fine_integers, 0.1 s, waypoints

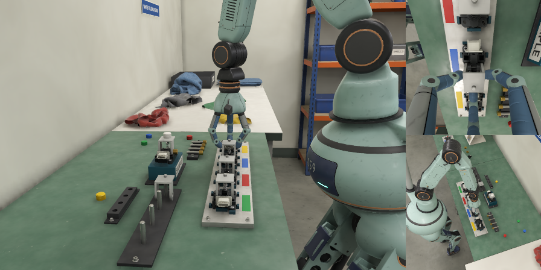R 253 -181 67, 0 0 -100, 71 -71 0, 41, tips 0 -28 146, 26 15 146, -24 14 146. Base. Camera 471 773 364, -14 -95 -27, -99 15 -2
25255,-18125,6700,-29019,-11970,-2,4089,0,-2783,14634,2602,1492,14624,-2365,1403,14608,0,0,0

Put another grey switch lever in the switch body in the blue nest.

25241,-18135,6228,-29033,-11956,4,2695,0,-1809,14290,1266,619,14108,-1138,653,14108,22,47,0
